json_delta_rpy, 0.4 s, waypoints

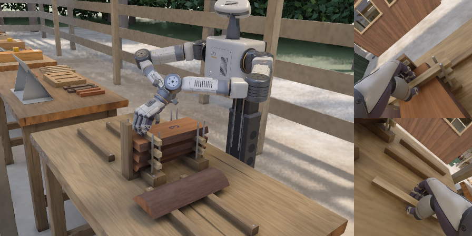R 471 -124 16, 6 5 -100, 100 -6 6, 26, tips 15 27 124, 21 68 125, 4 68 125, -12 68 122, -27 71 109. L 711 187 184, 10 -6 -99, -99 7 -10, 15, tips 15 -31 124, 21 -61 126, 4 -61 125, -13 -60 121, -28 -57 109. Base. Camera 1320 1205 688, -57 -74 -35, -80 60 3

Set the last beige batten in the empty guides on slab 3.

{"right": {"position": {"x": -0.1, "y": -0.1, "z": -1.6}, "rotation": {"roll": 0.2, "pitch": 0.5, "yaw": 0.5}, "grip": 0.03, "thumb": {"thumb_x": -0.1, "thumb_y": 7.4, "thumb_z": 0.3}, "index": {"index_x": 0.0, "index_y": -6.7, "index_z": 1.1}, "middle": {"middle_x": 0.0, "middle_y": -8.3, "middle_z": 0.1}, "ring": {"ring_x": 0.0, "ring_y": -6.6, "ring_z": 0.1}, "little": {"little_x": 0.0, "little_y": -8.5, "little_z": 0.0}}, "left": {"position": {"x": 0.3, "y": 0.0, "z": 0.2}, "grip": 0.23, "thumb": {"thumb_x": 0.1, "thumb_y": 4.9, "thumb_z": 0.3}, "index": {"index_x": 0.1, "index_y": -4.5, "index_z": 0.1}, "middle": {"middle_x": 0.0, "middle_y": -4.3, "middle_z": 0.0}, "ring": {"ring_x": -0.1, "ring_y": -4.2, "ring_z": 0.3}, "little": {"little_x": 0.0, "little_y": -5.0, "little_z": 0.0}}, "base": {"forward": 0.0, "left": -0.9, "turn_left": -0.1}}
